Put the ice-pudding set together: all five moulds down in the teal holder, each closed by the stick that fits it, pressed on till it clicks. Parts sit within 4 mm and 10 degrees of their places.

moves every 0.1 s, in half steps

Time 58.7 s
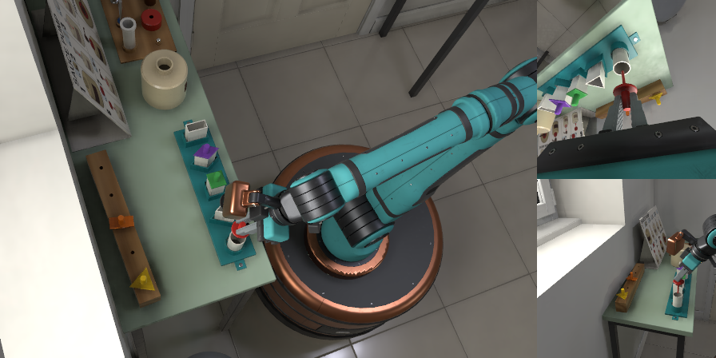C566 R534816348449586499503500400014

R502528502
R502544502
R502552500
R502550500
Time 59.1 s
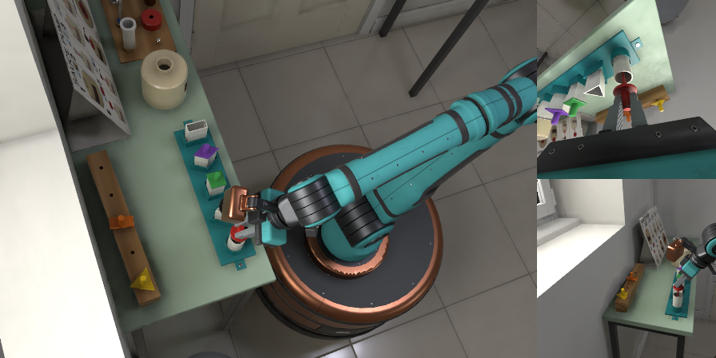C566 R534824348449586499503500400014

R502544500
R502532502
R500522502
R500516500
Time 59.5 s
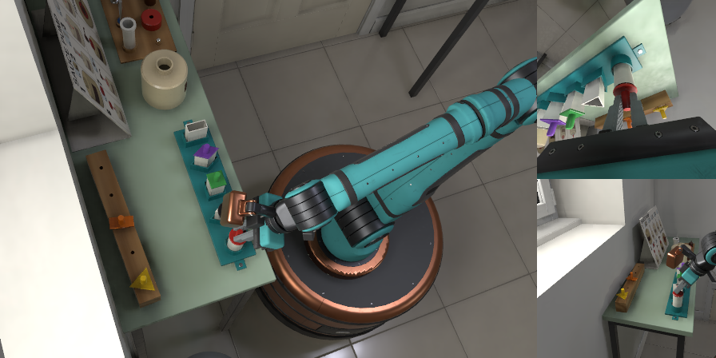C566 R534830348449586499503500400014

R502512500
R502508500
hold
R500504500500500500500
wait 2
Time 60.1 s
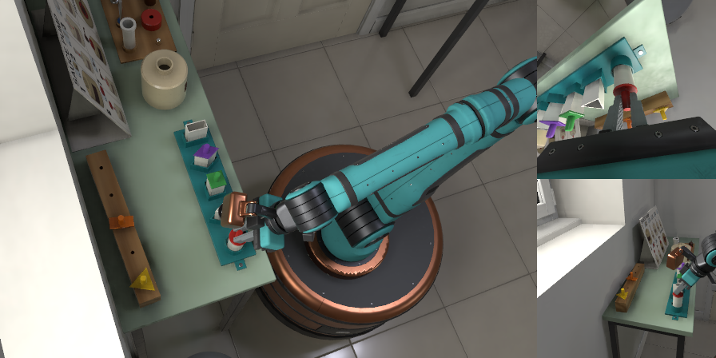C566 R534831348448585499503500400014

R500502500500500498519
R500500500
R500498502
R498494500
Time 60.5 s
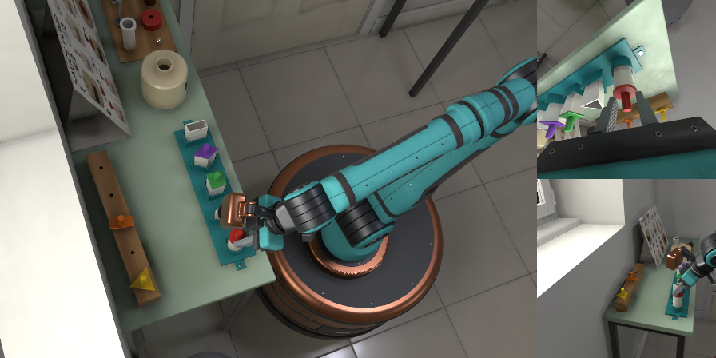C566 R534831348448586499503501400033

R485482493
R467472482500498500500
R435472466500492498500
R409478451500486498500
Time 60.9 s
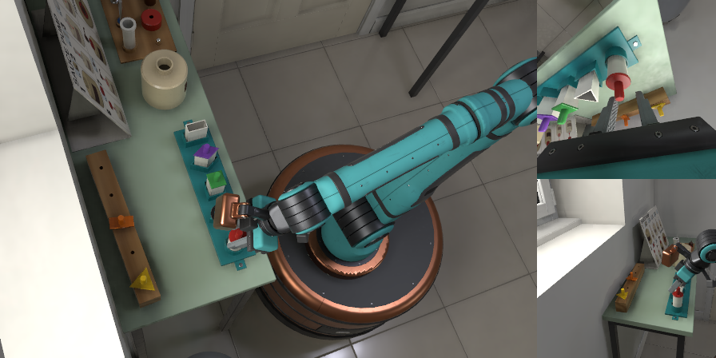C566 R530828346449586499503500400033

R390488444501480496500
R385492439501478496500
R385496439499478496500
R387498441499478496500
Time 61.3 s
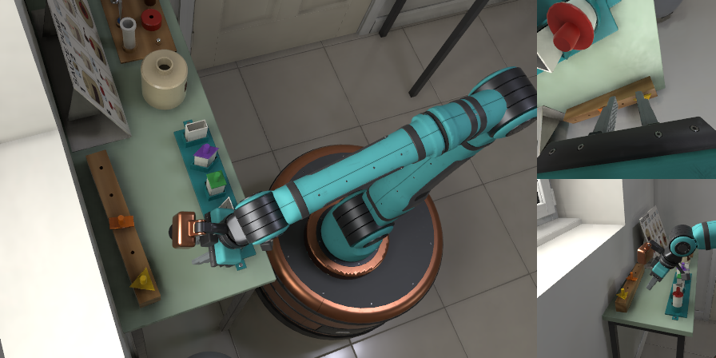C566 R508826335452588493517501401033

R392502444499478496500
R400504447501480496500
R420508457500484498500
R444508470500490500500
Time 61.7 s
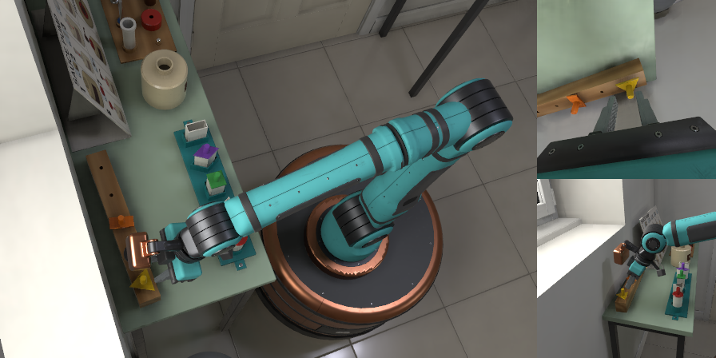C566 R491827326456589487528500404033

R472504485498494500500
R491500494
hold
hold
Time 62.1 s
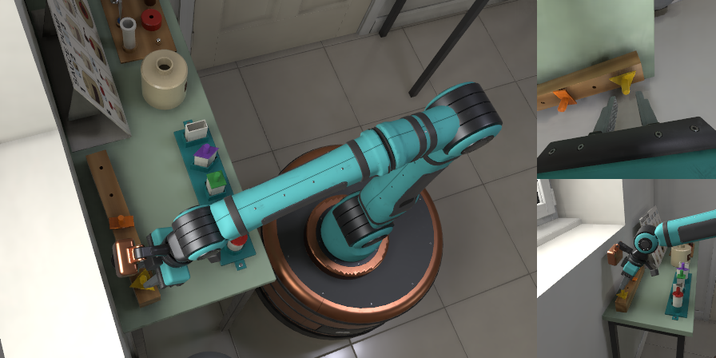C566 R486828323457589485532500405033

R498518498
R492538497
R489552494502500502500
R491548496
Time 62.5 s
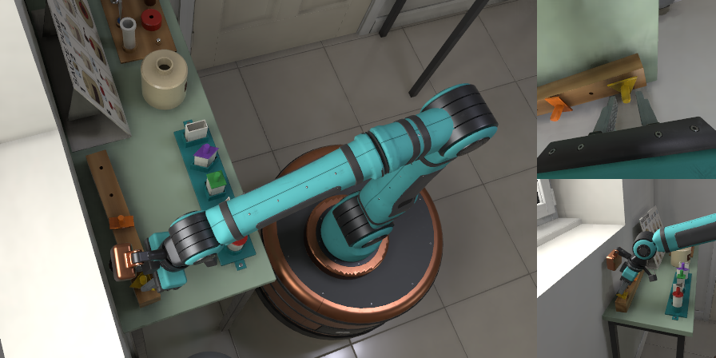C566 R484835322457589486532500405033

R496530497
hold
hold
hold
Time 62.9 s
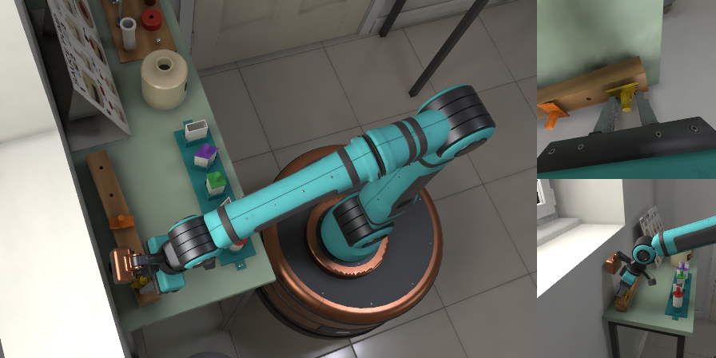C566 R484838322456589486532501405033

R502498500500500500474
hold
hold
hold
R502494500
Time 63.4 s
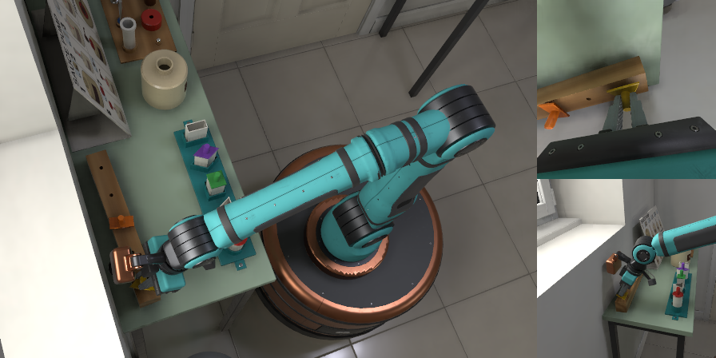C566 R484838322456589486532501405014

R502474500
R502448502
R502416502
R506394503
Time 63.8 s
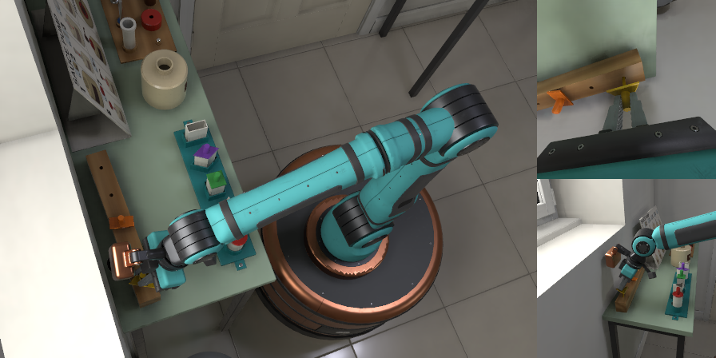C566 R484831322456589486532500405014

R518390515
R535400533
R557430557498502500500
R574460572
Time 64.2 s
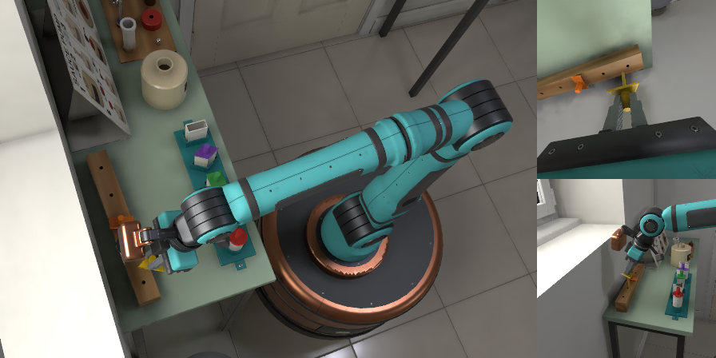C566 R489813327456589486532500405014

R587486583500504500500
R590496585
R588498585502504498500
R588498587
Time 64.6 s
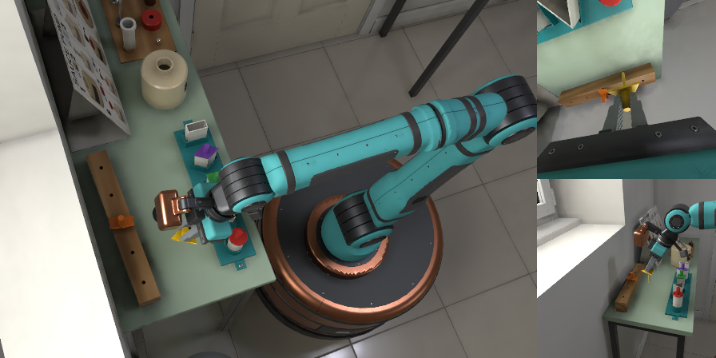C566 R504812342456589486530500405014

R588498587
R588500587500502500500
R585504582500504500500
R576510575
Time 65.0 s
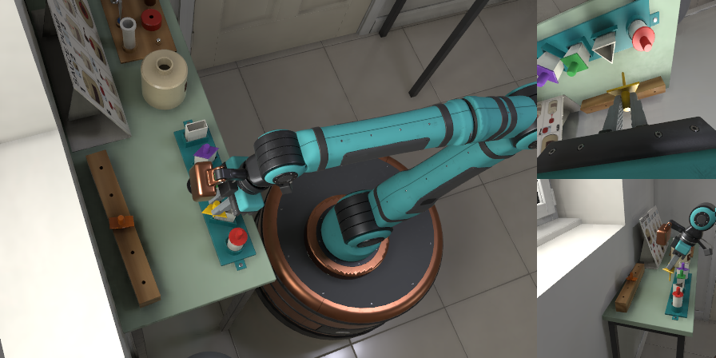C566 R520812357456589486528499404014

R557520555
R534524535
R516520515
hold
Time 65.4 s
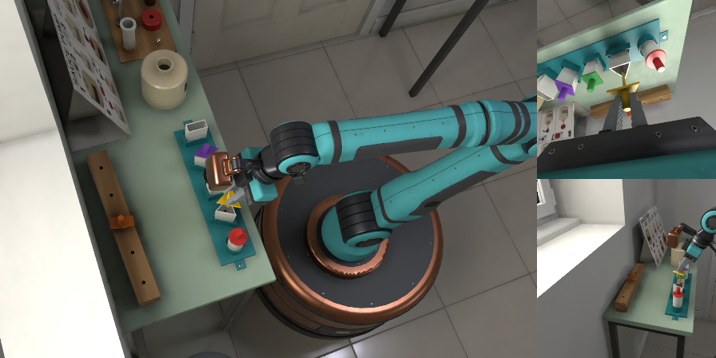C566 R527816365456589487527500404014

R502502502
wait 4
R500500502
hold
hold
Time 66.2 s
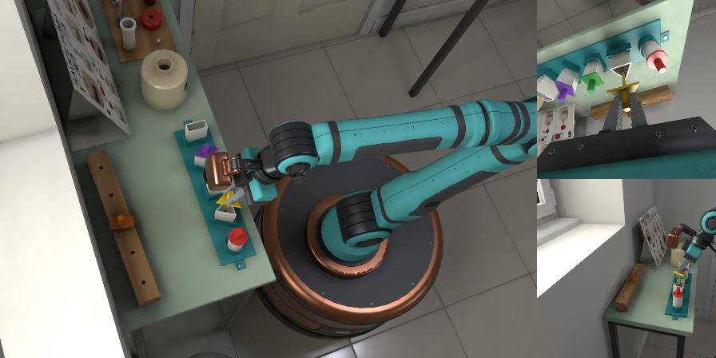C566 R527817365456589487527500404014

R500498500
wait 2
R500512502
R500528502500500502500
R502546502
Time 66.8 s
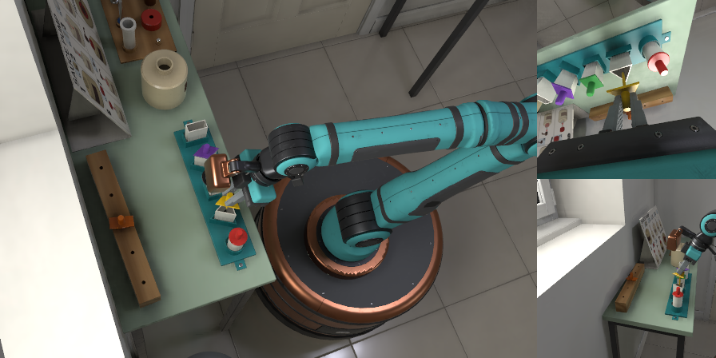C566 R527820365456589487528500404014

R502550502
R502550502
R500542502
R502534500
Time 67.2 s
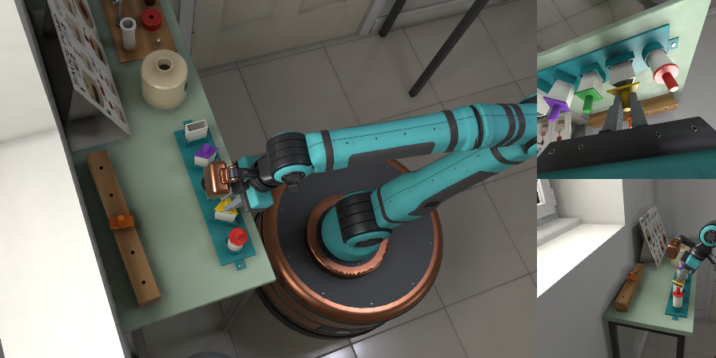C566 R527829365455589487528500404014

R502522500
R502516500
R500512502
hold
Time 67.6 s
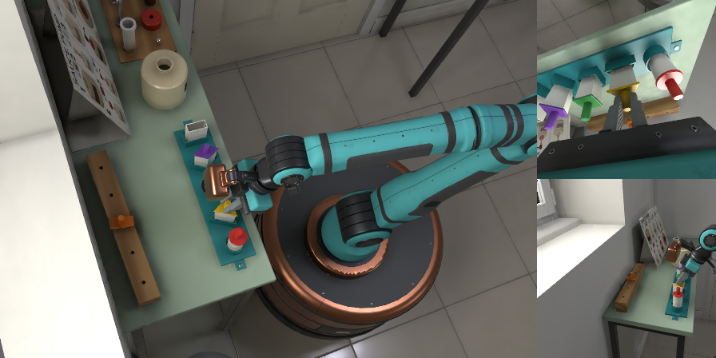C566 R527831365455589487528500404014

hold
R500502500500500500519
R500500500
R500496500
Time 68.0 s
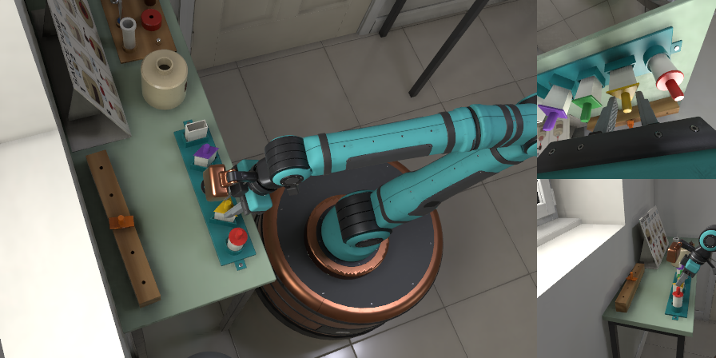C566 R527832365455589487528500404033

R498492502
R482482499500502500500
R459472493500504500500
R423470486500512500500
